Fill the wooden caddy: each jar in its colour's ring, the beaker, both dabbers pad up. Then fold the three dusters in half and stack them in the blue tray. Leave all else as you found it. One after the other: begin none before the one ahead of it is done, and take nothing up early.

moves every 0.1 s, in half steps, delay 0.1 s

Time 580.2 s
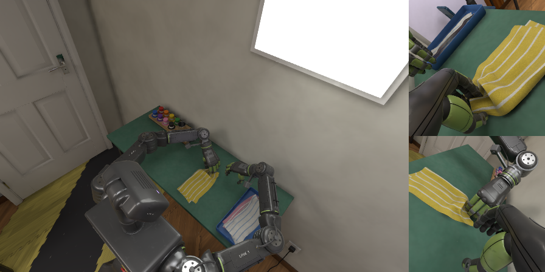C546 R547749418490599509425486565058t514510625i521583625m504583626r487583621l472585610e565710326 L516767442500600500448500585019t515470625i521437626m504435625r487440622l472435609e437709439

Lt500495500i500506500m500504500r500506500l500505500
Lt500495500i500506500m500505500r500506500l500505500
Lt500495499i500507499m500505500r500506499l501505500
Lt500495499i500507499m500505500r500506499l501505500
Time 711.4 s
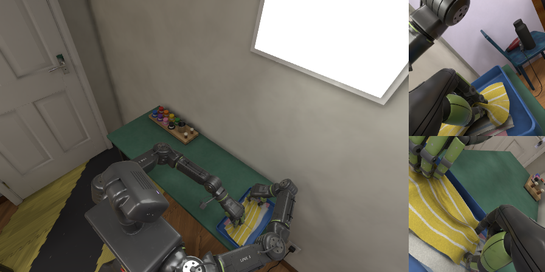C546 R574766393497600502407496536024t515519624i515571625m506544568r490541560l478540555e566713322 L547759360526594478429534561000t514461625i525452625m504450626r487453622l472451609e455716428

Rt500490501i500513501m500499503r500500503l501499504
Rt500485500i500518500m500500506r500501503
Rt500485500i500515500r500500502l500499504
Rt500486499r500500502l500500502
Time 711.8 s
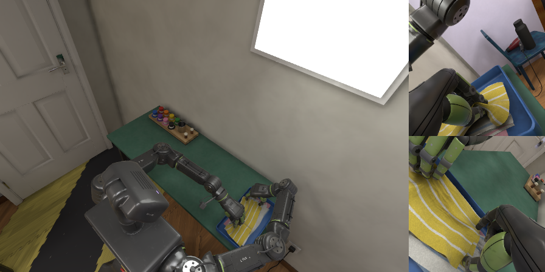C546 R574766394497600502407496536042t515509625i515588626m506543573r490541564l479539559e566713322 L547759361526594478429534561000t514461625i525452625m504450626r487453622l472451609e455716428

Rt501489499
Rt501491499
Ri500502500r500499501
Rt500496500
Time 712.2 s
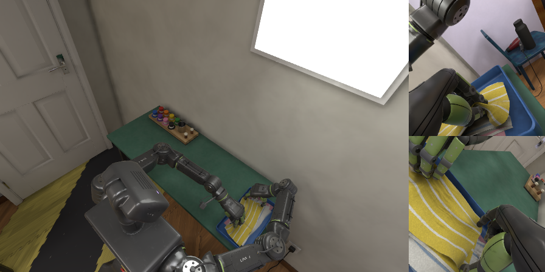C546 R574766394497600502407496536052t515500624i515590626m506544574r490541565l479539560e566713322 L547759361526594478429534561000t514461625i525452625m504450626r487453622l472451609e455716428

Ri500502499r500499501
Rt500505501i500497500
Rt500514501i500490500m500500497r500500498l500500498
Rt500518500i500486500r500500497l501500497
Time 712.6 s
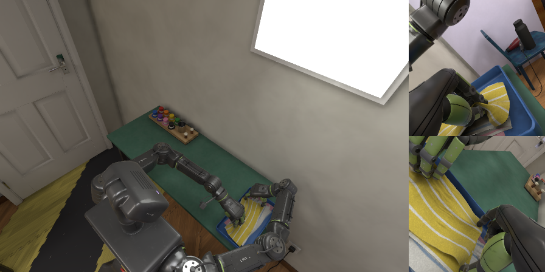C546 R574766394497600501407497536049t515502624i515587626m506544574r490540566l479539559e566713322 L547759360526594478429534561000t514461625i525452625m504450626r487453622l472451609e455716428

Rt500514500i500491500r500500498l501500498
Rt500506500i500500501
Rt501495500i500509500m500500502r500500502l500500501
Rt501491500i500513500m500500503l500500502
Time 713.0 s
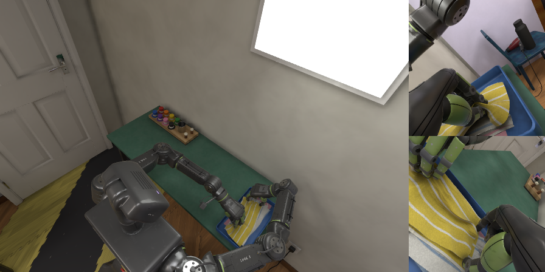C546 R574766394497600501407497537037t515510624i515582626m506544572r490540564l479539558e566713322 L547759360526594478429534561000t514461625i525452625m504450626r487453622l472451609e455716428

Rt500491500i500510499r500500502
Rt500491500
Rt500492500
hold
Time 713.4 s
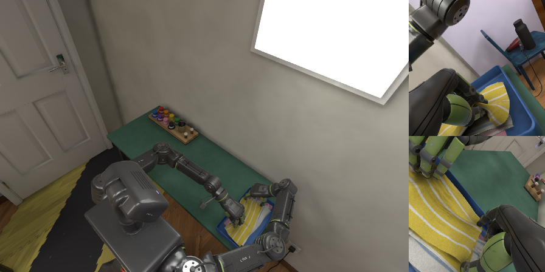C546 R574766394497600502407497536051t515501625i515591625m506544574r490540566l479539559e566713322 L547759361526594478429534561000t514461625i525452625m504450626r487453622l472451609e455716428

Rt500495499i499503500
hold
Rt500496499i499503500
Ri500502500
Rt500496500i500503500
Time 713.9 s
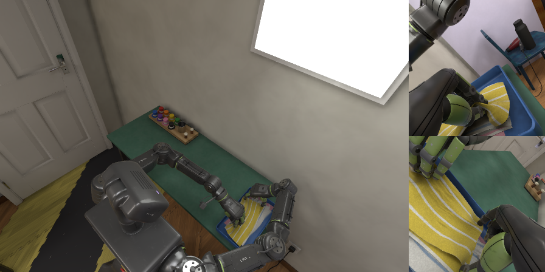C546 R574766394497600501407497536054t515499624i515593626m506544574r490540566l479539559e566713322 L547759361526594478429534561000t514461625i525452625m504450626r487453622l472451609e455716428

R499500497i500501500
R499494497t500496500i500501500
R498488499t501497500
R498484499t501497500
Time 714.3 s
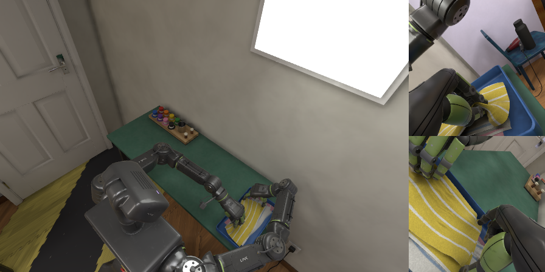C546 R574765393497600501407496536059t515496624i515595626m506544574r490540566l479539559e566713321 L547759361526594478429534561000t514461625i525452625m504450626r487453622l472451609e455716428

R496478498t500499500
R496474498t500502500
R496470500t500503500
R498470499
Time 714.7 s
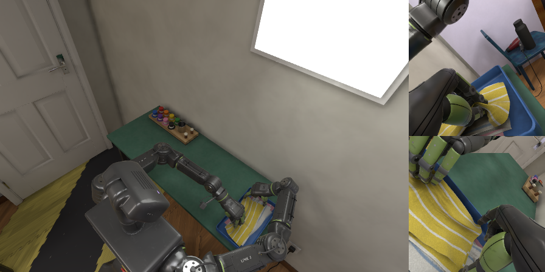C546 R574760394496600502407496536059t516496624i515595626m506544574r490540566l479539559e567711321 L547759360526594478429534561000t514461625i525452625m504450626r487453622l472451609e455716428

R498470499
R498468499
R496470500
R496472498
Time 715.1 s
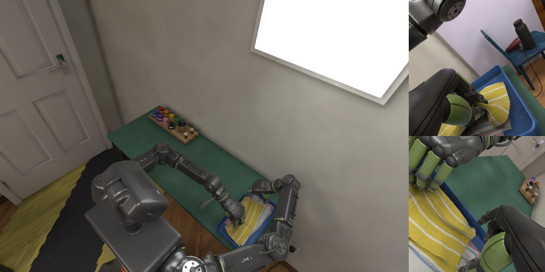C546 R574755394496600502407496536058t516497624i515595626m506544574r490540566l479539559e568709320 L547759361526594478429534561000t514461625i525452625m504450626r487453622l472451609e455716428

R496478498
R497484501
hold
hold
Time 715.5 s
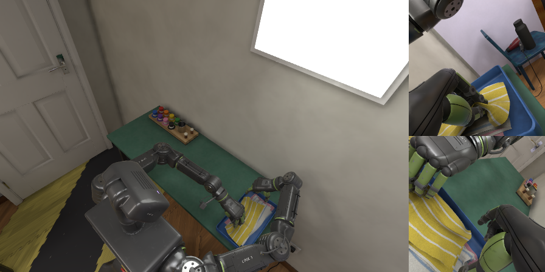C546 R574751394496600502407496536058t516497624i515595626m506544574r490540566l479539559e568708321 L547759361526594478429534561000t514461625i525452625m504450626r487453622l472451609e455716428

R496498498
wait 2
L496496500t503486494i495505497m500500498r500494501l498494501
L495494502t502504499i496488501m500488500r499486501l498486501
L494494504t501518499i498476501m500475501r499475500l500475500
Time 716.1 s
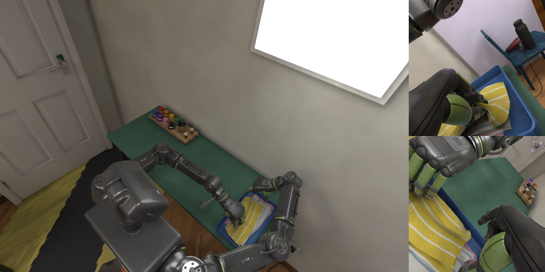C546 R574751393496600502407496536058t516497624i515595626m506544574r490540566l479539559e568708320 L546759361526594478429534561000t513462624i523452625m504449625r487449622l471448610e455716429

L492494503t503521500i499479499m500479500r500479500
L492496503t500516501i499482499r501489499
L494496504t500506500i499493499r501495499l501495499
L492496503t500501500i499497500m500499500
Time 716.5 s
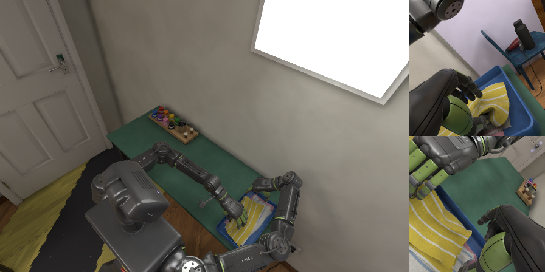C546 R574751393496600502407496536058t516497624i515595626m506544574r490540566l479539559e568708320 L545758362526594478429534561040t515481624i521426625m504426625r487427622l472425609e454716429

L492494503
L492494503
L492494503
L494496504
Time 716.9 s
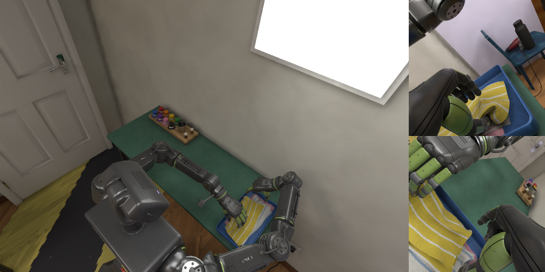C546 R574751394496600502407496536058t516497624i515595626m506544574r490540566l479539559e568708320 L544758362526594478429534561040t515481624i521426625m504426625r487425621l473423609e452715430

L494496504
L492494503
L492494503
L489494506
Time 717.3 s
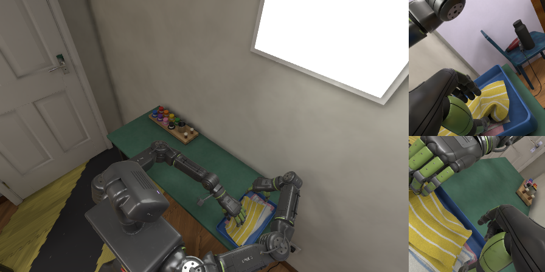C546 R574751394496600502407496536058t516497624i515595626m506544574r490540566l479539559e568708320 L543757363526594478429534561040t515481624i521426625m504426625r487425621l473423609e451715431

L486494507
L485494511
L485492511
L485486511503500503500
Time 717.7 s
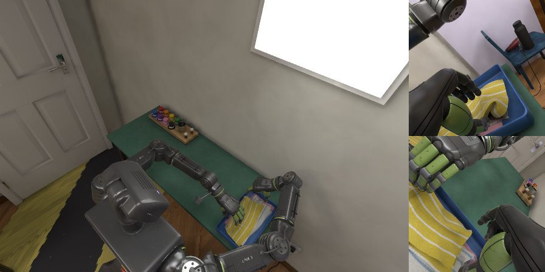C546 R574751393496600502407496536058t516497624i515595626m506544574r490540566l479539559e568708320 L541756365526594478429534561040t515481624i521426625m504426625r487425621l473423609e448714433

L485482509506500507500
L488478508508500508500
L491472505509500510500
L495464502511500511500
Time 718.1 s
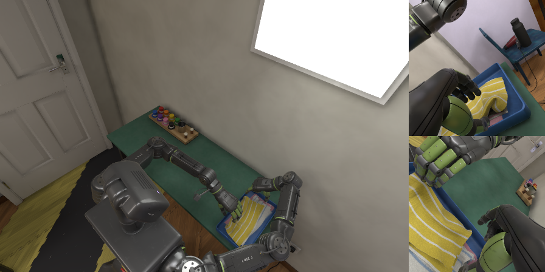C546 R574751394496600502407496536058t516497624i515595626m506544574r490540566l479539559e568708320 L539752368521596482427528563040t515481624i521426625m504426625r487425621l473423609e449709434

L496462498512500514500
L497460497512500514500
L499458497512500514500e529448488
L501460498510500513500
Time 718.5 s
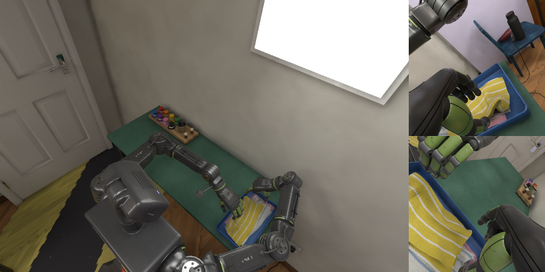C546 R574751393496600502407496536058t516497624i515595626m506544574r490540566l479539559e568708320 L538744368512599490425515564040t515481624i521426625m504426625r487425621l473423609e454698432

L499464497509500510500
L499472497506500507500
L497484501505500504500
L497492501
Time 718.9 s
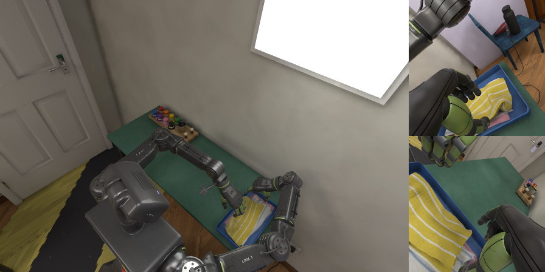C546 R574751393496600502407496536058t516497624i515595626m506544574r490540566l479539559e568708320 L538738368504600496424506565040t515481624i521426625m504426625r487425621l473423609e457692430

hold
hold
hold
L496502498503500503500t500512500i500488500m500488500r500488500l500488500
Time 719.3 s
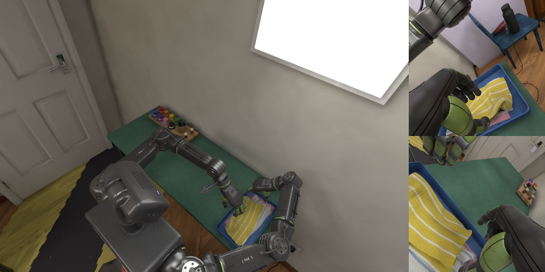C546 R574751394496600502407496536058t516497624i515595626m506544574r490540566l479539559e568708320 L538738368504600497424505565040t515481624i521426625m504426625r487425621l473423609e457692430

L494508498504500506500t500513500i500486500m500487500r500487500l500487500
L494512498506500507500m500489500
L496514500508500508500
L496514498508500508500
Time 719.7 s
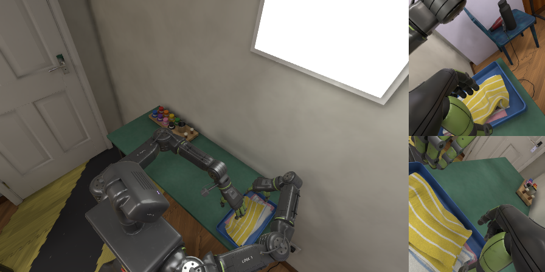C546 R574751393496600502407496536058t516497624i515595626m506544574r490540566l479539559e568708320 L537740368499600501424498565065t515493624i521412625m504413625r487413621l473410609e460691429

L493518497509500510500
L493522497510500513500
L494522498510500513500
L493520497511500511500
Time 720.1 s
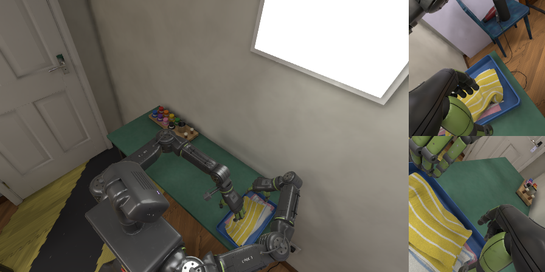C546 R574751393496600502407496536058t516497624i515595626m506544574r490540566l479539559e568708320 L536746368489599509425485565066t515494624i521412625m504413625r487412621l473410609e464691426

L493522497511500511500
L494526500511500511500
L494532500508500508500e514500487
L496534500e507508494
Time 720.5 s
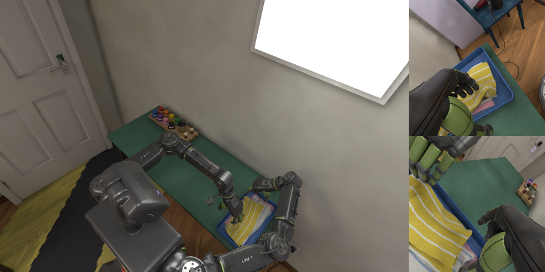C546 R574751393496600502407496536058t516497624i515595626m506544574r490540566l479539559e568708320 L535752368482597515426476563066t515494624i521412625m504413625r487412621l473410609e467690422

L496530500502500501500
L496524500
L496520500
L496516500
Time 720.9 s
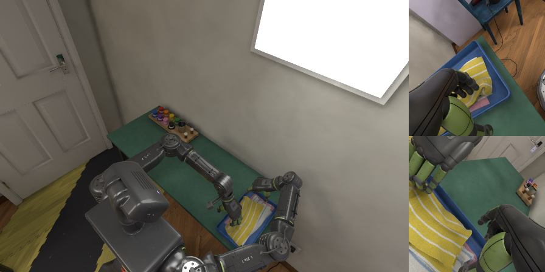C546 R574751394496600502407496536058t516497624i515595626m506544574r490540566l479539559e568708320 L535758368481597516427475563066t515494624i521412625m504413625r487412621l473410609e468693422

L497510501
hold
L498500499
hold
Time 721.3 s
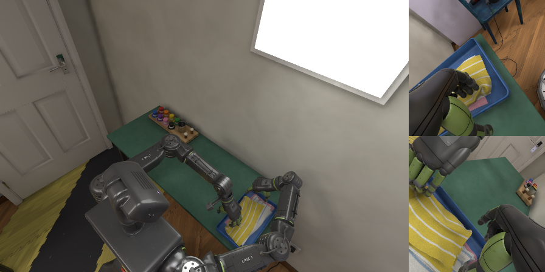C546 R574751394496600502407496536058t516497624i515595626m506544574r490540566l479539559e568708320 L535759368482597516427476563066t515494624i521412625m504413625r487412621l473410609e468694422

hold
Lt500502500i500498500m500498500r500497500l500498499
L496500500
L496504500
L498506499
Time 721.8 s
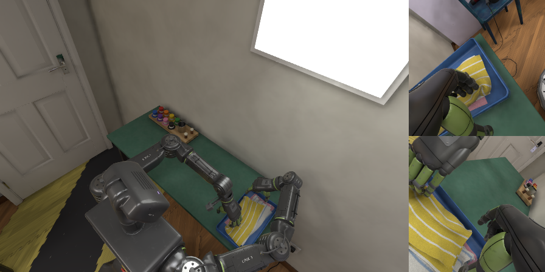C546 R574751393496600502407496536058t516497624i515595626m506544574r490540566l479539559e568708320 L535760368482597516427476563070t515495624i521410625m504411625r487410621l473408608e468695422

L498504499
L497504501
L497506501
hold
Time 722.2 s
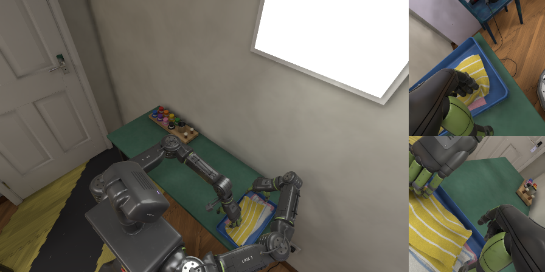C546 R574751393496600502407496536058t516497624i515595626m506544574r490540566l479539559e568708320 L535762368482597516427476563070t515496624i521410625m504411625r487410621l473408608e468696422

L498504499
hold
L497502501i501500501
L497502501
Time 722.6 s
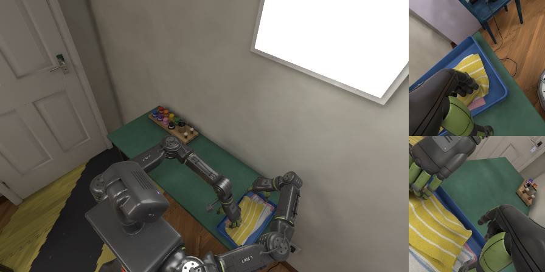C546 R574751393496600502407496536058t516497624i515595626m506544574r490540566l479539559e568708320 L535762368482597516427476563070t515496624i521410626m504411625r487410621l473408608e468696422

L497504501
L498498499
hold
L496498500
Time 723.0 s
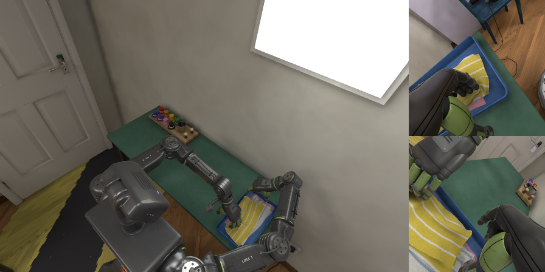C546 R574751393496600502407496536058t516497624i515595626m506544574r490540566l479539559e568708321 L535762368482597516426476563070t515496624i522411626m504411625r487410621l473408608e468696422

hold
Li499499499
hold
Lt500502500i499497499m500497500r500498500l500498500
L498484499i500497500
L498462499t500502500
L498454499
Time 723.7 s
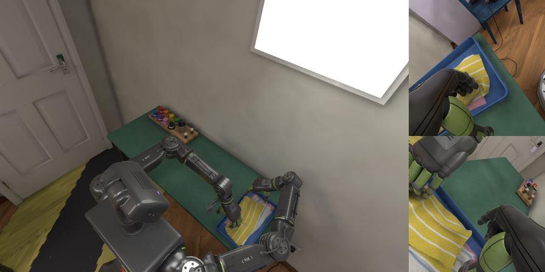C546 R574751394496600502407496536058t516497624i515595626m506544574r490540566l479539559e568708321 L535759368482597516427476563074t515497624i521407625m504408625r487408621l473408608e468694422

L496462498i500501500
L496466498
L497462501
L497460501
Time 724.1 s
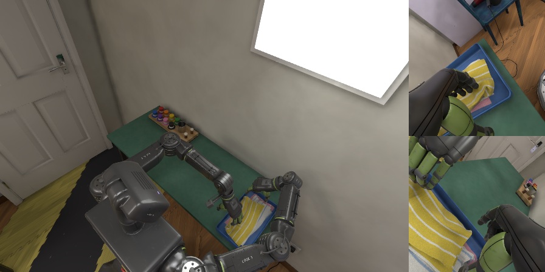C546 R574751393496600502407496536058t516497624i515595626m506544574r490540566l479539559e568708320 L535751368482597516426476563075t515498624i521408625m504408625r487408621l473408608e467691423

L498458499
L498458499
L496462498e499474497
L496474498e498484499
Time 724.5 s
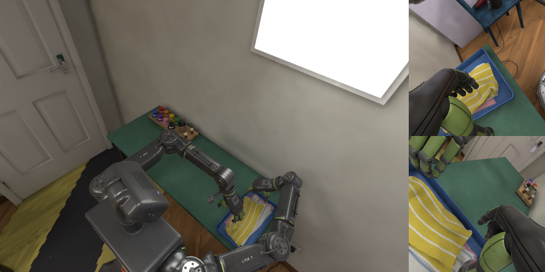C546 R574751394496600502407496536058t516497624i515595626m506544574r490540566l479539559e568708320 L535742368482597516426476563075t515498624i521408625m504408625r487408621l473408608e467686422

L496488498e501494498
hold
hold
R496492500500502500500t499498500i500502500 L491494505498500499500t500502500i500499500m500499500r500498500l499497499
